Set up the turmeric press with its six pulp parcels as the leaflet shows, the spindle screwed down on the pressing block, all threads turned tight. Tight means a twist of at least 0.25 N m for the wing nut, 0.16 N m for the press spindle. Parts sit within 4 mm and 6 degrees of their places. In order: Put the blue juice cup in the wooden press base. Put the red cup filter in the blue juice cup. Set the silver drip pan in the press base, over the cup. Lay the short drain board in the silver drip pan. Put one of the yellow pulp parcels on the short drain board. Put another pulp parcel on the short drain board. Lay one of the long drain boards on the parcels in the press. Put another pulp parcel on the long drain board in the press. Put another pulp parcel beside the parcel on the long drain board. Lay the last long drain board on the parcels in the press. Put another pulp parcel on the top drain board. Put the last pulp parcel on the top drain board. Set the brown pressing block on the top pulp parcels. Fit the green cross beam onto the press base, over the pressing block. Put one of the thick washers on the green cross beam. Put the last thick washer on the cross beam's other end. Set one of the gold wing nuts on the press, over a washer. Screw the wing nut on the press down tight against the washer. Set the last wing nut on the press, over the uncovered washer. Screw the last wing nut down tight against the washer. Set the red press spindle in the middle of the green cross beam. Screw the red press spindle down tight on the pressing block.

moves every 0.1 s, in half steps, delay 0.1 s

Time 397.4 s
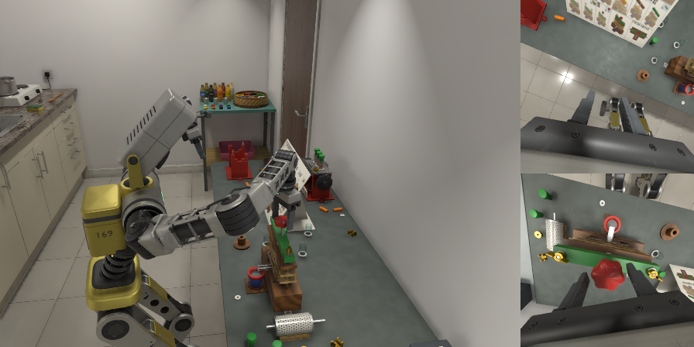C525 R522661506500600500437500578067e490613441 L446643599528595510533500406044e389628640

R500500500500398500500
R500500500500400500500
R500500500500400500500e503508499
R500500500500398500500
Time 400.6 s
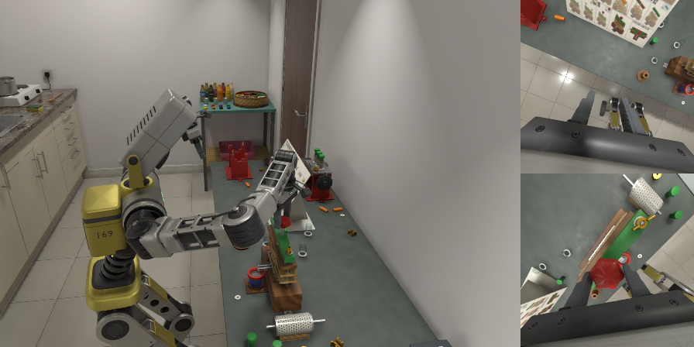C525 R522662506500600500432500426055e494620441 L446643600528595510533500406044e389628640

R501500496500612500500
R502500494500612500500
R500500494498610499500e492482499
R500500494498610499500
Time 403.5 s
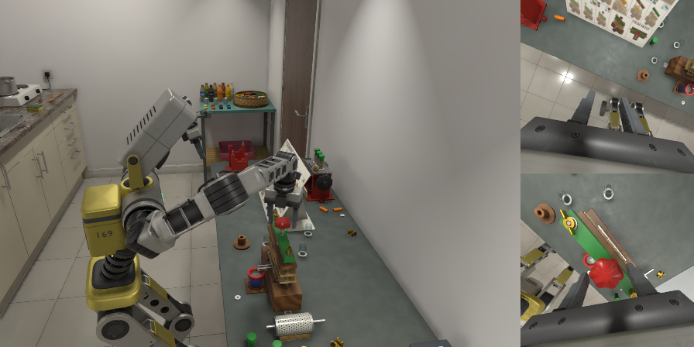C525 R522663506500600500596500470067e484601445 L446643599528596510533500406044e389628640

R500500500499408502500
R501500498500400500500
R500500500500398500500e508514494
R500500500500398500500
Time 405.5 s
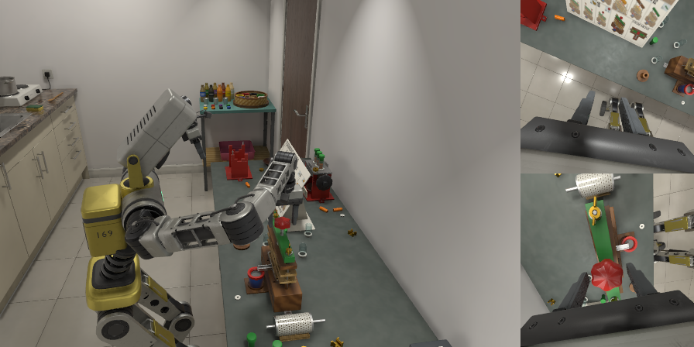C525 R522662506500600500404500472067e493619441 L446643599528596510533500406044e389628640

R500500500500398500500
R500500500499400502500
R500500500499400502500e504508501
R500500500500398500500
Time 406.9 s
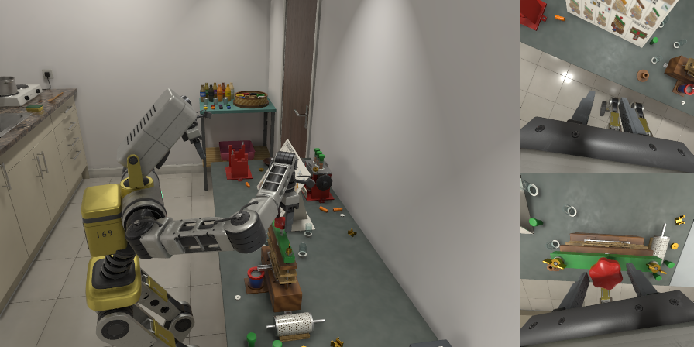C525 R522662506500600500542500409067e495625441 L446643599528596510533500406044e389628640

hold
R500500500500500500495
hold
R501500498500500500495
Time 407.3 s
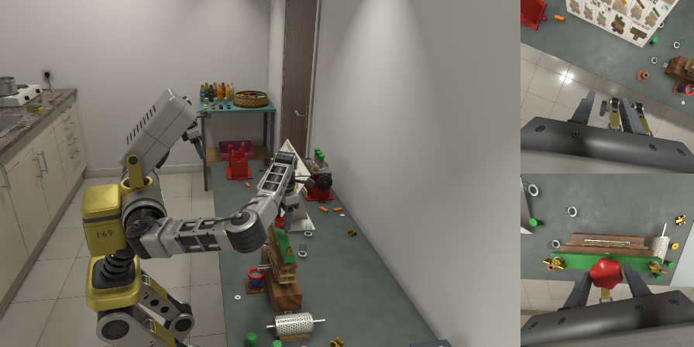C525 R522662506500600500542500409057e495625441 L446643599528596510533500406044e389628640

hold
R501500498498500499495
R501500498498526499500e496492499
R501502498500570500500
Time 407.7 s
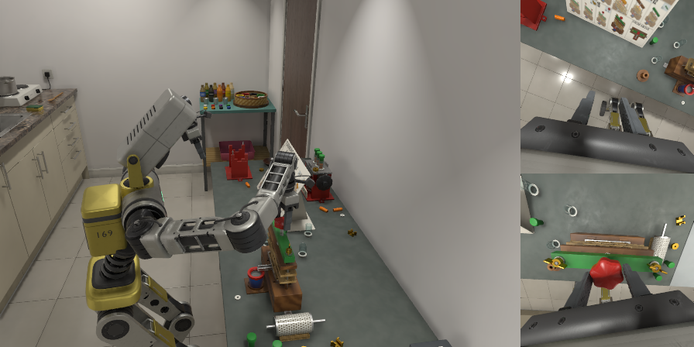C525 R522663506500600500535500406055e495624441 L446643599528596510533500406044e389628640

R501502498500600500500
R501502496500610500500e494486498
R501502496500610500500
R501502496500610500500
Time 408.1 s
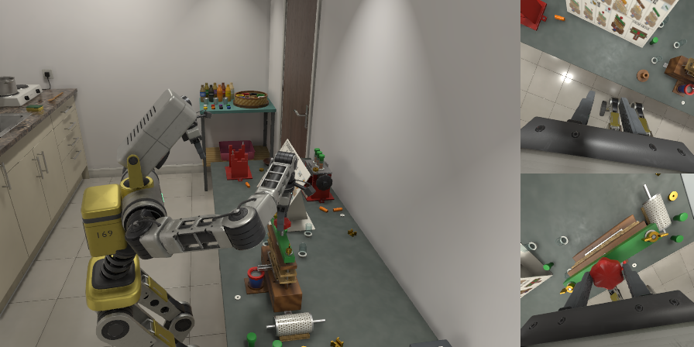C525 R522663506500600500459500409055e494622441 L446643600528596510533500406044e389628640

R501502496500610500500
R501502496500612500500e494484500
R501502496500612500500
R499502496500610500500
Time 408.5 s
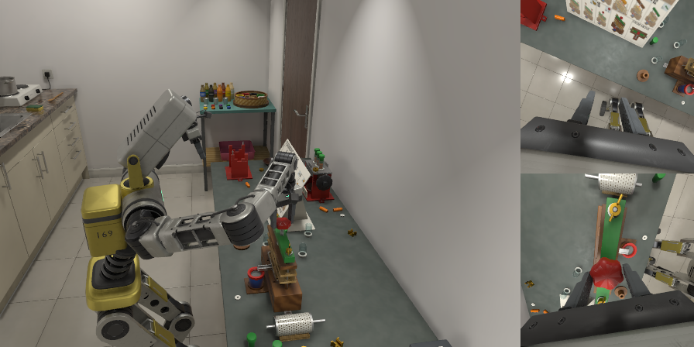C525 R522663506500600500408500460055e493620441 L446643600528596510533500406044e389628640

R499502496500610500500
R499502496500612500500e494482500
R499502496499612502500
R499502496499610502500
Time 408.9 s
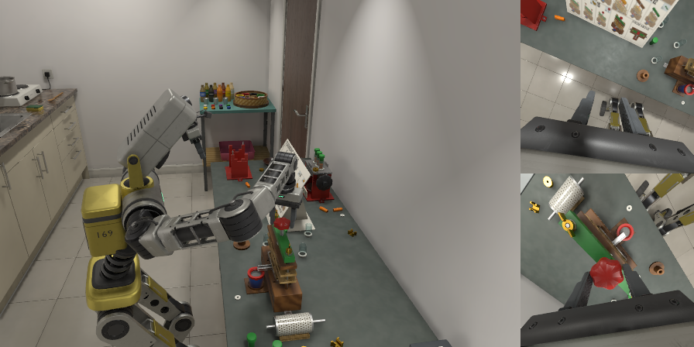C525 R522663506500600501409500542055e492617441 L446643600528595510533500406044e389628640

R498502495499610502500
R498502495499610502500e491482501
R498502495499610502500
R497502497499610502500
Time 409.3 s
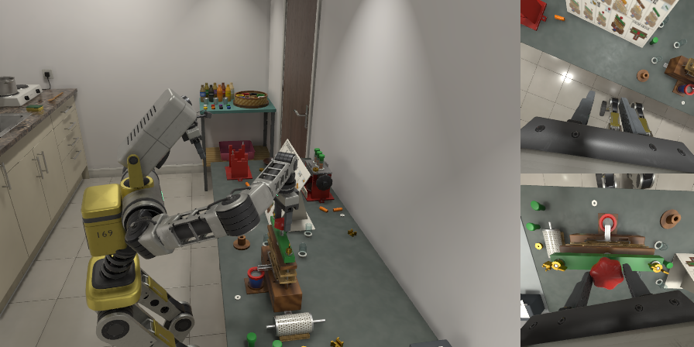C525 R523663506501600500480500598055e490612441 L446643600528596510533500406044e389628640

R497502497499610502500
R497502497499612502500e489480502
R497502497500612500500
R499502497500610500500
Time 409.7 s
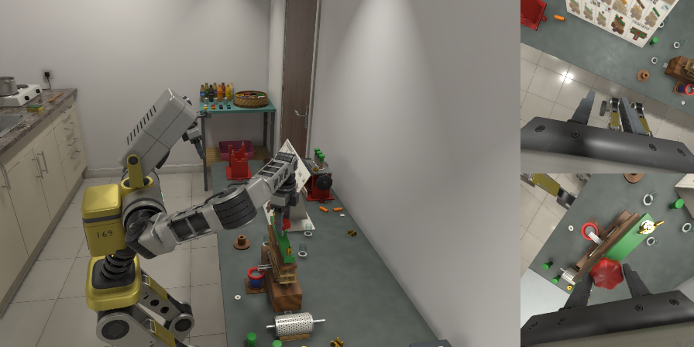C525 R523663506500600500560500580055e488609442 L446643600528596510533500406044e389628640

R499502497502610501500
R499502497500610500500e487478506
R498502499500610500500
R498502499500610500500
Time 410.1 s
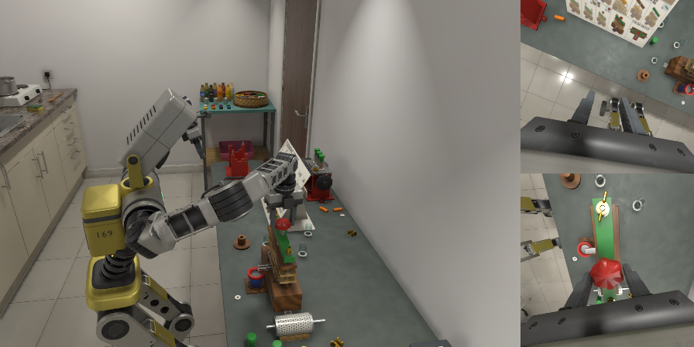C525 R522664506500600500598500520055e487605443 L446643599528596510533500406044e389628640

R499502497500586500500
R501500498500540500500
hold
hold
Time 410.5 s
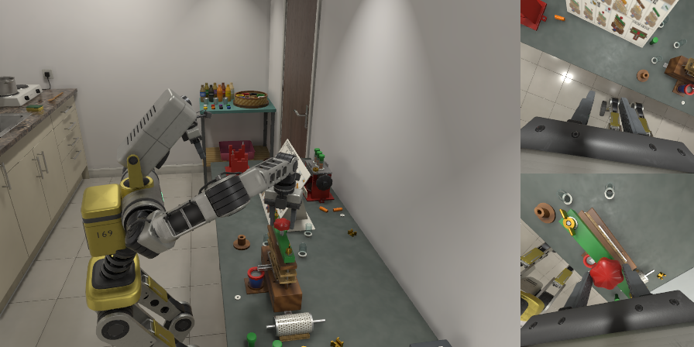C525 R522664506500600500596500471055e485602444 L446643599528596510533500406044e389628640

R501500498500500500512
hold
hold
hold
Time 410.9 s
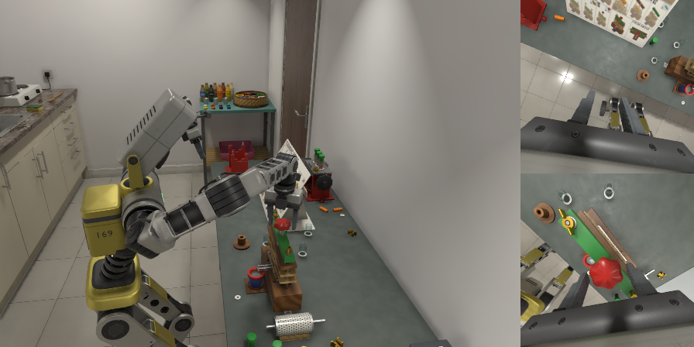C525 R522664505500600500596500471067e485602444 L446643599528596510533500406044e389628640

R499500502500492500500
R499500502500456500500
R500500500500418500500
R500500500500402500500
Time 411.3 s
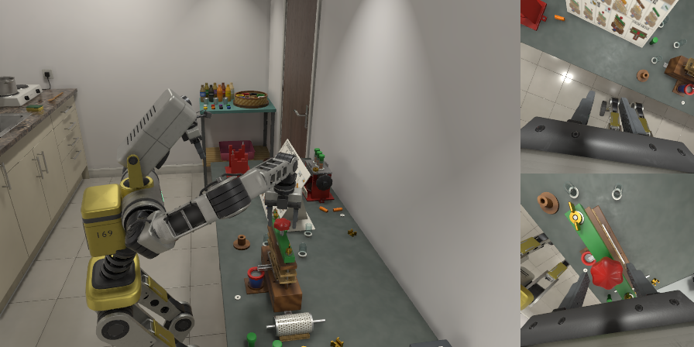C525 R522664506500600500600500494067e485603444 L446643599528596510533500406044e389628640

R500502500500400500500e508514494
R500502500500398500500
R500500500500398500500
R500500500500400500500
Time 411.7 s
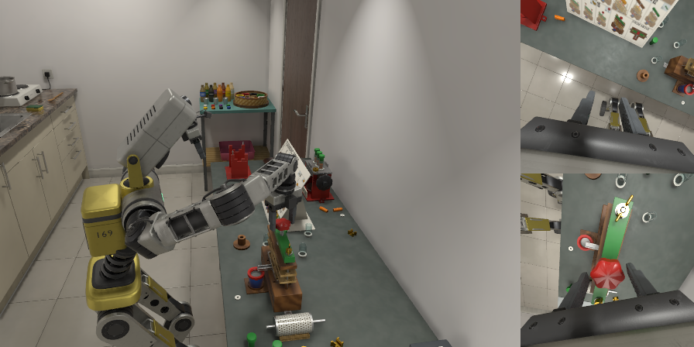C525 R522664506500600500576500565067e488607443 L446643599528595510533500406044e389628640

R500500500500400500500
R500500500500398500500
R500500500500398500500e505512498
R500500500500398500500
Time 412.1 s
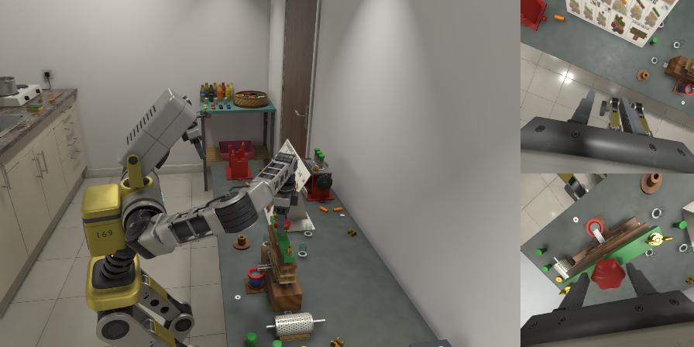C525 R522664506500600500499500600067e490612441 L446643599528596510533500406044e389628640

R500500500500398500500
R500500500500400500500
R500500500500400500500
R500500500500398500500e503510497
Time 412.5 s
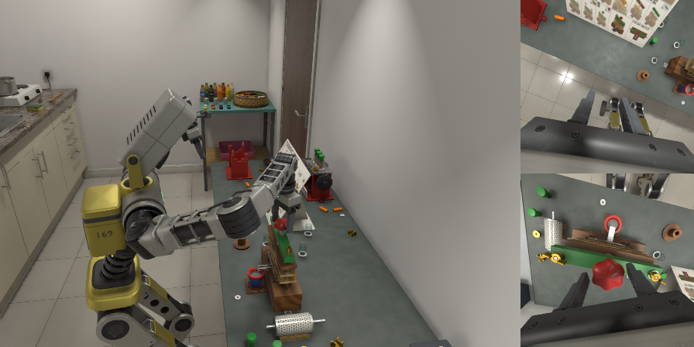C525 R522664506500600500429500571067e492616441 L446643599528596510533500406044e389628640

R500500500500398500500
R500500500500398500500
R500500500500398500500
R500500500500400500500e504510499
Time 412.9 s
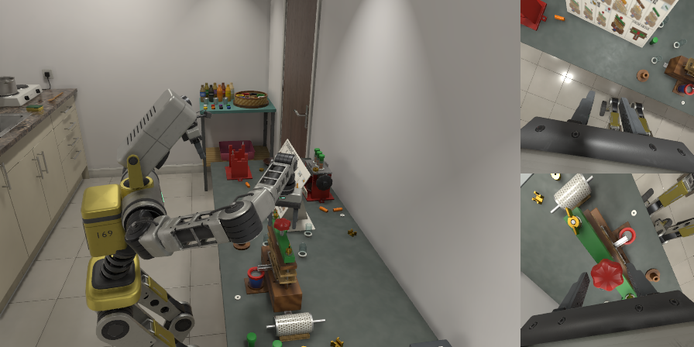C525 R522664506500600500400500500067e493619441 L446643599528596510533500406044e389628640

R500500500500400500500
R500500500500398500500
R500502500499398502500
R500500500499398502500e504508501
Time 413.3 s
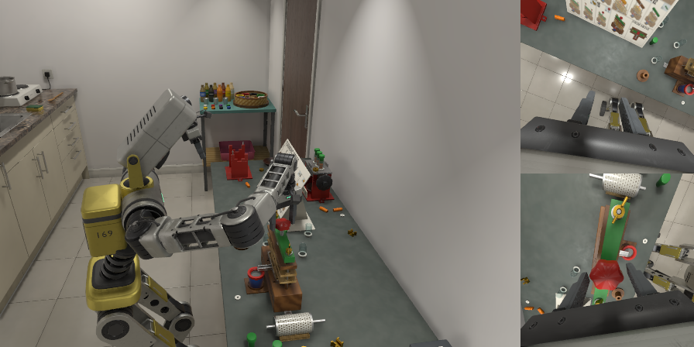C525 R522664506500600500428500430067e494622441 L446643599528595510533500406044e389628640

R500500500500398500500
R500500500500400500500
R500502500500406500500
R500500500500442500500
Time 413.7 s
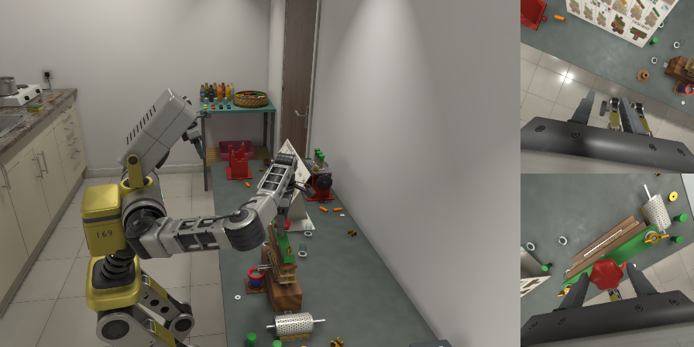C525 R522664506500600500487500401067e495623441 L446643599528596510533500406044e389628640

R500500500500480500500
hold
R500500500500500500495
hold
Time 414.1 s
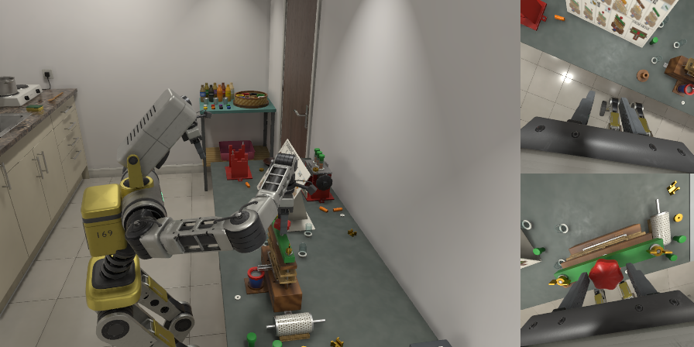C525 R522664506500600500505500400067e495624441 L446643599528596510533500406044e389628640

R500500500500500500495
hold
R501500498500502500495
hold
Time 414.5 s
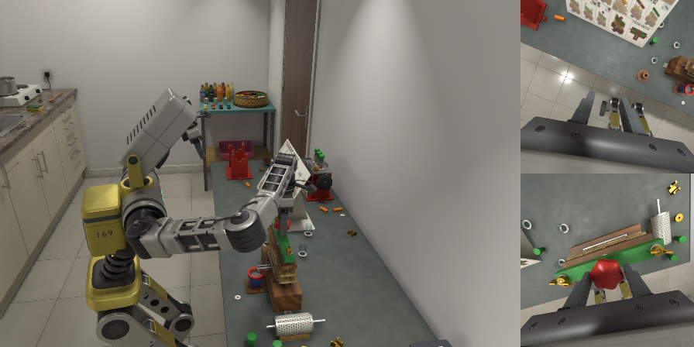C525 R522664506500600500505500400055e495624441 L446643600528596510533500406044e389628640

R501500496500508500500
R501500498500542500500e496488501
R501500498500582500495
R501500496500600500500
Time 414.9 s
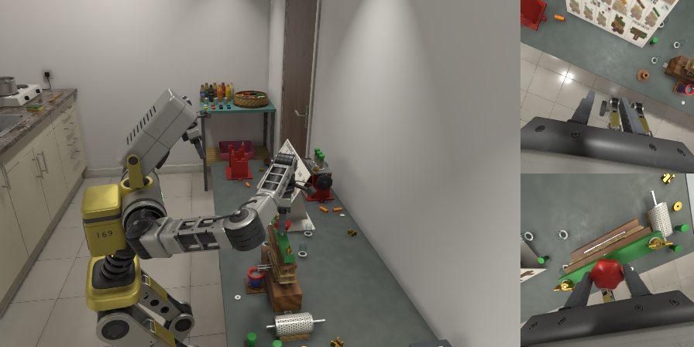C525 R522664506500600500483500401055e495623441 L446643599528596510533500406044e389628640

R501500496500602500500
R501500496500604500500
R499500496500604500500e494482500
R499500496500602500500
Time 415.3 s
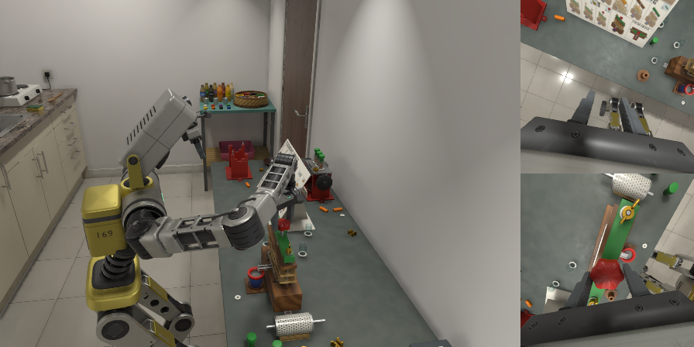C525 R522664506500600500414500450055e493620441 L446643600528596510533500406044e389628640

R499500496500602500500
R499500496500604500500
R499500496500604500500
R499500496499604502500e493482502
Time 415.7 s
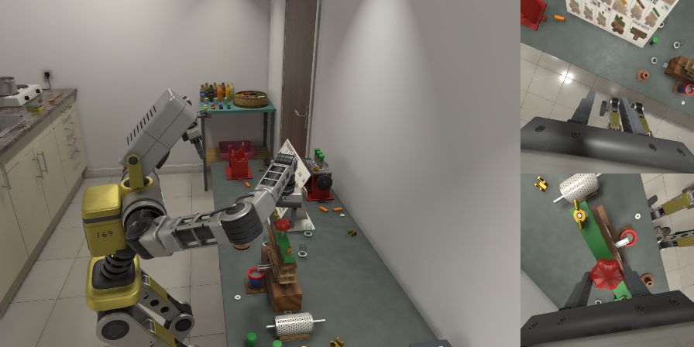C525 R522664506500600501401500515055e493619440 L446643600528596510533500406044e389628640

R499500496499604502500
R499500496499602502500
R499500496499602502500
R499500496499604502500
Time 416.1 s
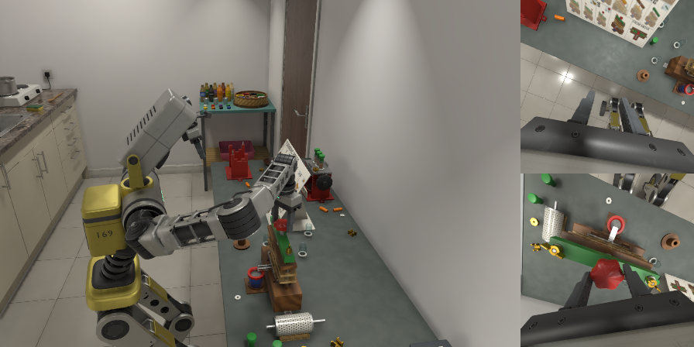C525 R522665506501600500440500580055e491616441 L446643600528596510533500406044e389628640

R499500497499604502500e490480503
R499500497499604502500
R499498497500602500500
R499498497500602500500
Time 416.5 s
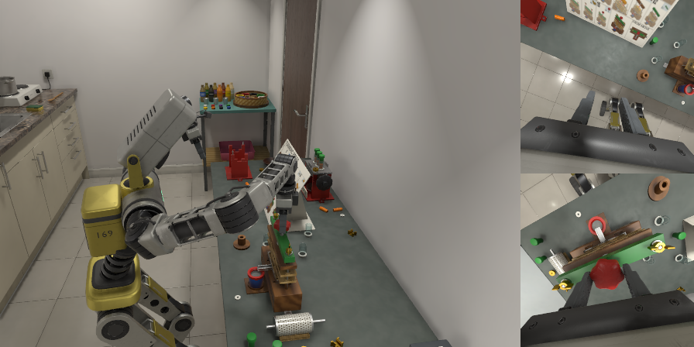C525 R522665506500600500523500597055e490611442 L446643600528596510533500406044e389628640

R499498497500604500500
R499498497500604500500e490480505
R499498497500602500500
R499498497500602500500
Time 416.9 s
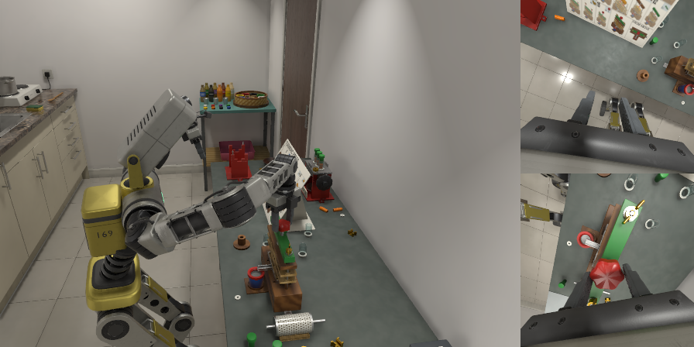C525 R522665506500600500579500562055e488609442 L446643600528596510533500406044e389628640

R499498497500604500500
R499498497500606500500e487476508
R498500499500600500500
R499500497500564500500
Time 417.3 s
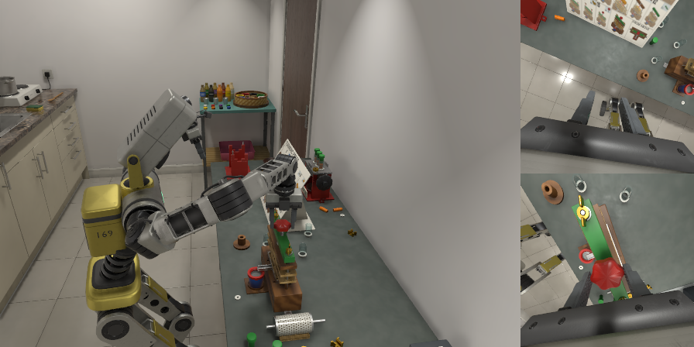C525 R522665506500600500599500483056e485603444 L446643599528596510533500406044e389628640

R501500498500526500500
hold
R500500500500504500500
hold
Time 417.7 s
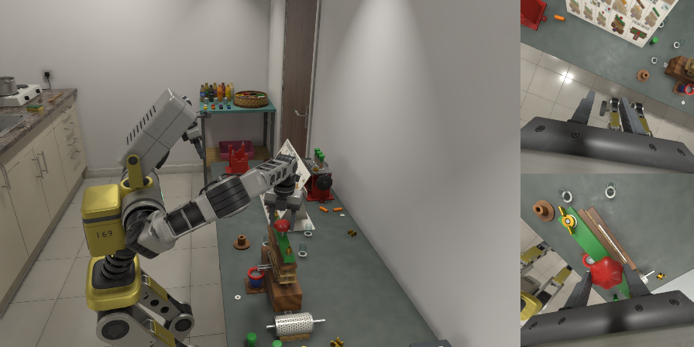C525 R522665506500600500596500473055e485603444 L446643599528596510533500406044e389628640

hold
R502500501500502500514
hold
hold
hold
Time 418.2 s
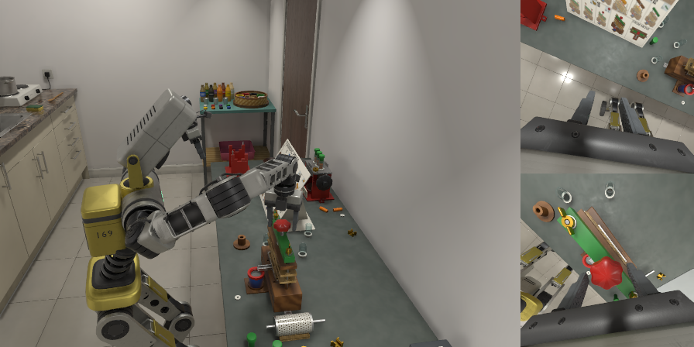C525 R522665506500600500596500472069e485603444 L446643599528596510533500406044e389628640

hold
hold
R497482501
R498462499
R499444497
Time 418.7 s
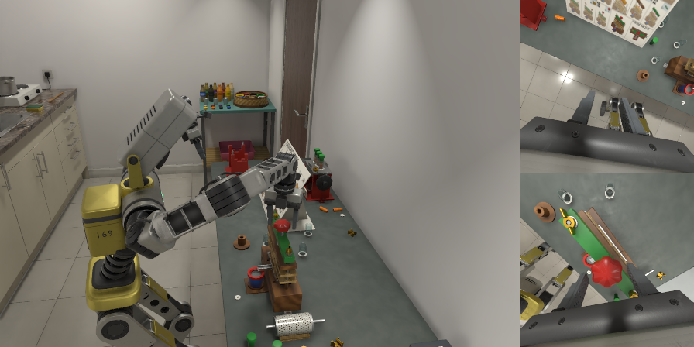C525 R522662506500600500596500472069e485603444 L446643599528596510533500406044e389628640

R496438492500500500540
R488444475500500500540
R477456456500500500523
R468466438
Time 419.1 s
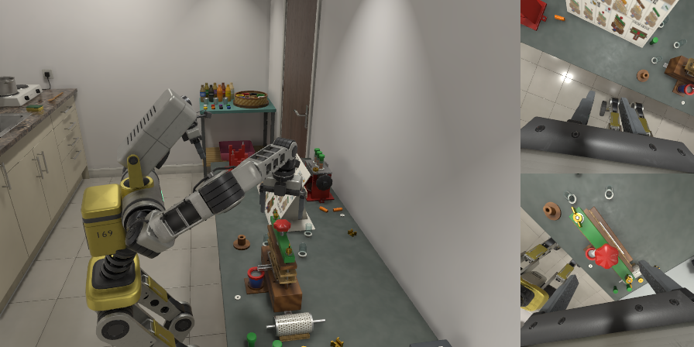C525 R519649500500600500596500472110e480599440 L446643599528596510533500406044e389628640

R463472430
R465478435
R472482446
R480488461
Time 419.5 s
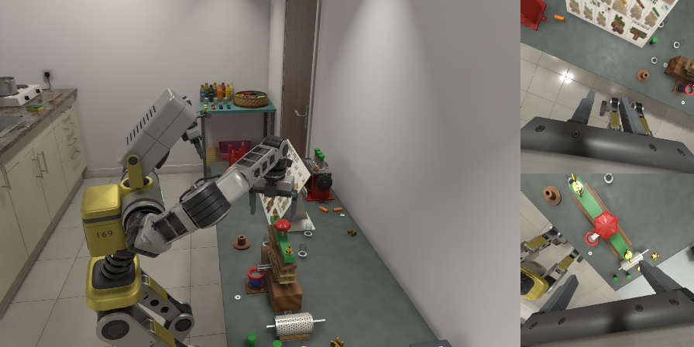C525 R513644488500600500596500472110e474600429 L446643599528596510533500406044e389628640

R487492476
R496496488
hold
hold
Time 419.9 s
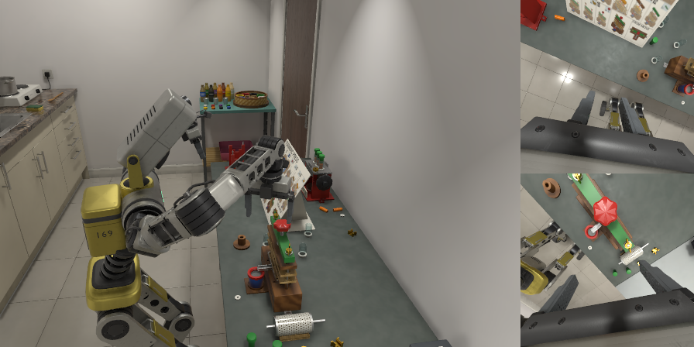C525 R510642483500600500596500472110e472601424 L446643599528596510533500406044e389628640

hold
hold
hold
hold
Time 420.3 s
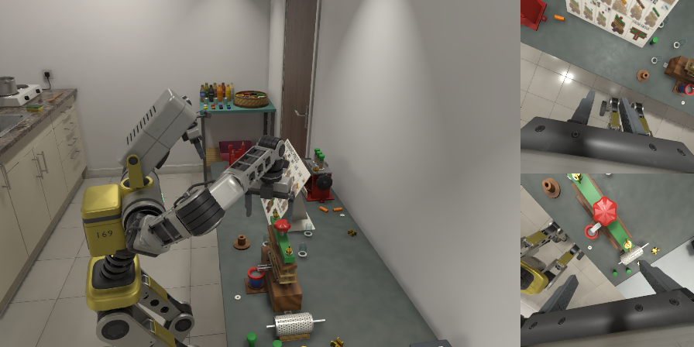C525 R511642483500600500596500472110e472601424 L446643599528596510533500406044e389628640

hold
hold
hold
hold
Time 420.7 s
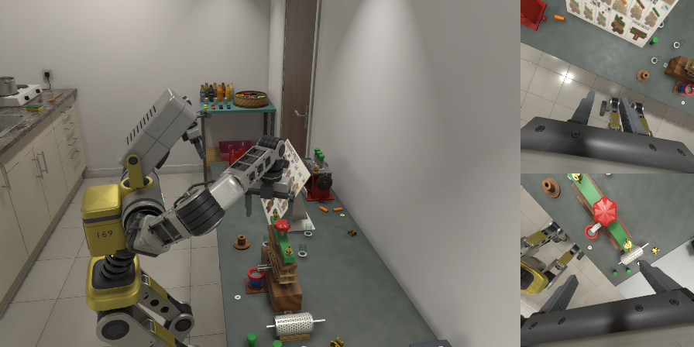C525 R511642483500600500596500472110e472601424 L446643599528596510533500406044e389628640

done
